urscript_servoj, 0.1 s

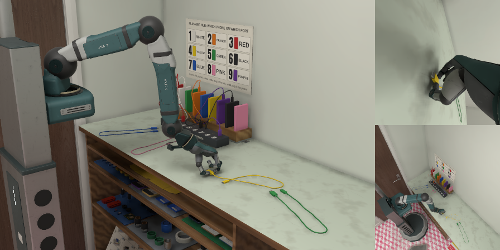R joints 40 64 111 -43 -41, 467 -354 4, -3 -49 -87, 99 -14 4, 5, tips 17 31 106, 18 60 108, 6 44 67. Torso joints 741. Base. Camera -550 -1573 732, 56 76 -32, 80 -60 -1
servoj([0.6957, 1.1235, 1.9316, -0.7502, -0.7150])
rq_move(241)
set_thumb([0.017, 0.031, 0.106])
set_index([0.018, 0.060, 0.108])
set_middle([0.006, 0.044, 0.067])
set_torso([0.741])
set_base([0.000, 0.000, 0.0000])

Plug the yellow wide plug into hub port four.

servoj([0.6834, 1.0949, 1.9613, -0.6896, -0.5620])
rq_move(245)
set_thumb([0.017, 0.033, 0.105])
set_index([0.018, 0.057, 0.107])
set_middle([0.006, 0.044, 0.068])
set_base([0.000, 0.000, -0.0003])
